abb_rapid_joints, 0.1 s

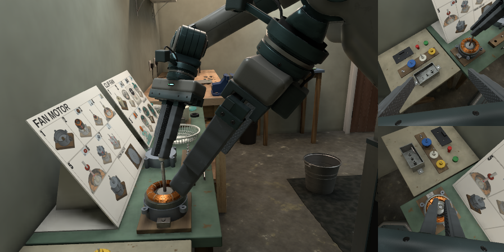R joints 61 30 -84 116 -137 73 47, 571 -14 161, 36 30 -88, 64 -77 0, 15. L joints 14 27 -6 135 -134 103 -2, 520 216 235, 45 -36 -82, -63 -78 0, 128. Torso joints 910. Base. Camera 603 570 403, -16 -94 -30, -98 18 -5
T_ROB_R: MoveAbsJ [60.9,29.8,-84.1,115.9,-136.8,73.0,47.3], vmax, fine, tool0;
T_ROB_R: g_MoveTo 14.6;
T_ROB_L: MoveAbsJ [13.8,27.2,-5.9,135.4,-133.7,103.3,-2.3], vmax, fine, tool0;
T_ROB_L: g_MoveTo 128.0;
Set_torso [909.9];
Set_base [0.0,0.0,0.0];

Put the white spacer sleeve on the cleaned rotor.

T_ROB_R: MoveAbsJ [60.8,29.8,-84.2,115.8,-136.9,72.8,47.2], vmax, fine, tool0;
T_ROB_R: g_MoveTo 7.4;
T_ROB_L: MoveAbsJ [13.8,27.2,-5.9,135.4,-133.6,103.3,-2.3], vmax, fine, tool0;
Set_base [0.0,0.2,0.0];
